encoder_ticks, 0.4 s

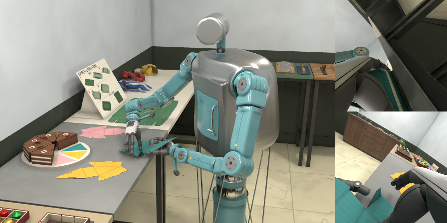R joints 27 43 -36 113 67 -51 -8, 437 -114 827, -5 34 -94, 65 72 22, 96, tips 16 -7 124, 21 106 124, 4 106 125. L joints 29 23 -76 101 3 5 -65, 359 -129 822, 79 -62 -5, 61 79 -3, 96, tips 15 16 120, 21 -111 120, 4 -114 120. Torso joints 272. Base. Camera 990 1576 1598, -37 -88 -31, -92 39 0
2359,2542,1639,3339,2815,1467,1956,96,16,-7,124,21,106,124,4,106,125,2376,2308,1181,3194,2084,2107,1309,96,15,16,120,21,-111,120,4,-114,120,272,0,0,2048

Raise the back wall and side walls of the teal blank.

2350,2545,1642,3337,2823,1480,1942,96,13,-7,123,21,106,124,4,106,125,2294,2338,1206,3196,2052,2149,1276,96,14,28,114,21,-121,115,4,-121,117,271,0,0,2048
